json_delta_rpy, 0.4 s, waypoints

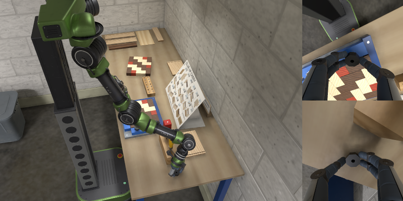R 442 -472 24, 0 0 -100, 85 53 0, 29, tips 0 -23 145, 12 22 147, -12 23 146. L 222 91 77, 0 0 -100, 51 86 0, 25, tips 0 22 145, 12 -20 145, -12 -20 146. Base. Camera 126 -1196 1345, 16 70 -69, 97 -22 0

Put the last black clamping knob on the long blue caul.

{"right": {"position": {"x": -0.1, "y": 0.3, "z": 8.5}, "rotation": {"roll": -0.1, "pitch": 0.0, "yaw": 0.0}, "grip": 0.08, "thumb": {"thumb_x": 0.0, "thumb_y": 24.4, "thumb_z": -11.0}, "index": {"index_x": 0.0, "index_y": -19.4, "index_z": -7.6}, "middle": {"middle_x": 0.0, "middle_y": -18.7, "middle_z": -6.5}}, "left": {"position": {"x": -1.6, "y": 1.2, "z": -8.0}, "rotation": {"roll": 0.0, "pitch": 0.0, "yaw": -47.2}, "grip": 0.08, "thumb": {"thumb_x": 0.0, "thumb_y": -24.5, "thumb_z": -10.4}, "index": {"index_x": 0.0, "index_y": 18.9, "index_z": -5.9}, "middle": {"middle_x": 0.0, "middle_y": 17.3, "middle_z": -6.0}}, "base": {"forward": -0.2, "left": 0.1, "turn_left": 0.0}}
